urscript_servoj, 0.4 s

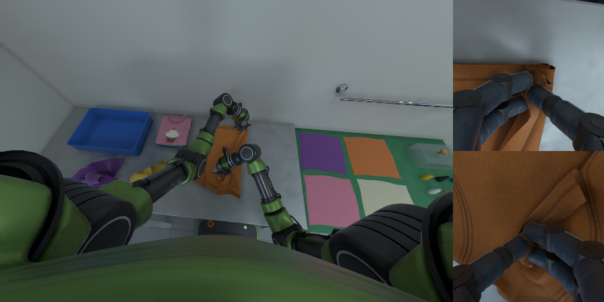R joints -27 -5 113 52 -90 107, 368 60 34, 0 26 -97, 29 -92 -24, 0, tips 0 -8 145, 12 4 147, -12 5 147. L joints -15 34 60 50 -78 98, 662 -44 28, 8 -21 -97, -3 -98 21, 0, tips 0 7 146, 12 -5 147, -12 -7 146. Torso joints 598. Base. Head 5 62. Camera 98 6 784, 46 4 -88, 9 -100 0
servoj([-0.4788, -0.0811, 1.9691, 0.9056, -1.5627, 1.8750]) # right
rq_move(255) # right
set_thumb([0.000, -0.008, 0.145]) # right
set_index([0.012, 0.004, 0.147]) # right
set_middle([-0.012, 0.005, 0.147]) # right
servoj([-0.2593, 0.5850, 1.0497, 0.8734, -1.3618, 1.7091]) # left
rq_move(255) # left
set_thumb([0.000, 0.007, 0.146]) # left
set_index([0.012, -0.005, 0.147]) # left
set_middle([-0.012, -0.007, 0.146]) # left
set_torso([0.598])
set_base([0.000, 0.000, 0.0000])
set_head([0.0888, 1.0828])

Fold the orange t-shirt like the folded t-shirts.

servoj([-0.4378, -0.0971, 2.0865, 0.8637, -1.6187, 2.0072]) # right
rq_move(254) # right
set_thumb([0.000, 0.006, 0.138]) # right
set_index([0.012, -0.008, 0.141]) # right
set_middle([-0.012, -0.008, 0.141]) # right
servoj([-0.2732, 0.5953, 1.0526, 0.8545, -1.3644, 1.7327]) # left
rq_move(254) # left
set_thumb([0.000, -0.010, 0.138]) # left
set_index([0.012, 0.009, 0.141]) # left
set_middle([-0.012, 0.005, 0.141]) # left
set_base([0.000, 0.000, 0.0002])
